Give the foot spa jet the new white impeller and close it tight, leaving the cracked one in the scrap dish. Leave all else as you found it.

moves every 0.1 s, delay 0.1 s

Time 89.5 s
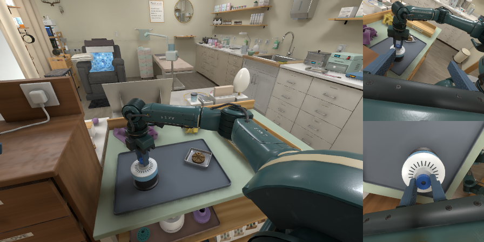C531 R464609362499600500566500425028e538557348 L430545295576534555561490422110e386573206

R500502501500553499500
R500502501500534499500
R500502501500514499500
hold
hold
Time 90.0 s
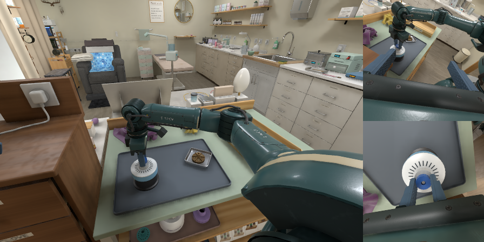C531 R464610362500600500512500401028e538559347 L430545295576534555561490422110e386573206

R500502501500500500511
hold
hold
hold
R500500499500496500500
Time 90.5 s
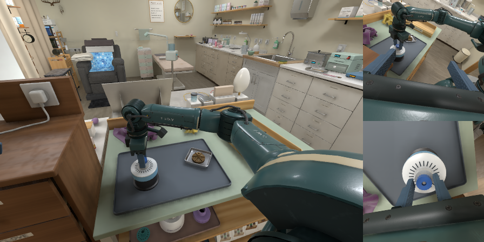C531 R464610362500600500512500401039e538559347 L430545295576534555561490422110e386573206

R500500500500477500500
R500500500500456500500
R501499500499445500500
R501500500499443500500
R500500500500442501500
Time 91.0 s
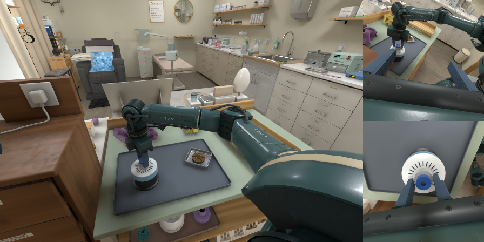C531 R464610361500600500568500427039e538558347 L430545295576534555561490422110e386573206

R500500500500442501500
R500500500500442500500
R500500500500442500500
R499499500499442501500
R500499500499443501500
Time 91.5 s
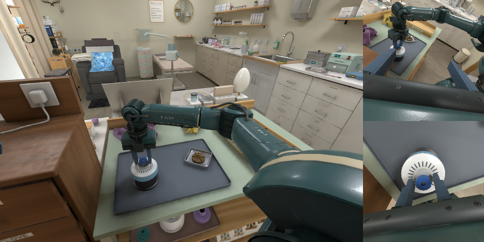C531 R464610362500600500597500522039e538557348 L430545295576534555561490422110e386573206

R500500500500443500500e500493501
R500500500500442500500
R500499500500442500500
R500500500499442501500
R500500500499442501500
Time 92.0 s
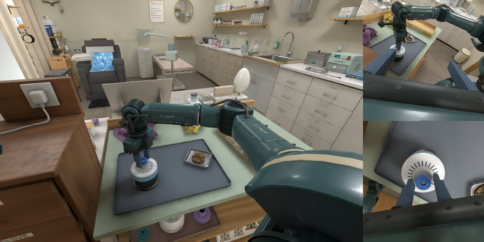C531 R464610362500600500530500595039e538554348 L430545295576534555561490422110e386573206

R500500500500442500500
R500500500500442500500
R500500500500442501500
R500500500499442501500
R500499500500442500500
